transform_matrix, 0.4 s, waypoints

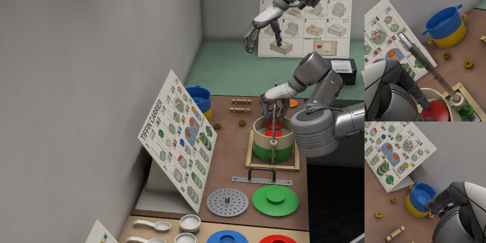R 607 -287 263, 1 0 -100, 90 43 1, 104, tips 9 -10 133, 25 108 136, 6 112 136, -11 111 132. L 558 -29 113, 2 0 -100, -100 -1 -2, 6, tips 16 -35 134, 17 -66 136, 7 -47 80, -11 -43 72. Base. Camera 539 1319 950, 21 -82 -53, -98 -20 -7
right matrix: -0.427 0.904 0.005 0.607 0.904 0.427 0.002 -0.287 0.000 0.006 -1.000 0.263; gripper: 0.104; thumb: 0.009 -0.010 0.133; index: 0.025 0.108 0.136; middle: 0.006 0.112 0.136; ring: -0.011 0.111 0.132
left matrix: 0.010 -1.000 0.018 0.558 -1.000 -0.010 0.004 -0.029 -0.003 -0.018 -1.000 0.113; gripper: 0.006; thumb: 0.016 -0.035 0.134; index: 0.017 -0.066 0.136; middle: 0.007 -0.047 0.080; ring: -0.011 -0.043 0.072
base: 0.000 0.000 0.000

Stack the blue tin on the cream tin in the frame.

right matrix: -0.419 0.908 0.005 0.638 0.908 0.419 0.003 -0.274 0.001 0.006 -1.000 0.248; gripper: 0.081; thumb: 0.011 0.003 0.134; index: 0.025 0.099 0.135; middle: 0.006 0.096 0.135; ring: -0.011 0.096 0.131
left matrix: 0.001 -1.000 0.018 0.568 -1.000 -0.001 0.003 -0.018 -0.003 -0.018 -1.000 0.151; gripper: 0.005; index: 0.016 -0.066 0.136; middle: 0.007 -0.047 0.079
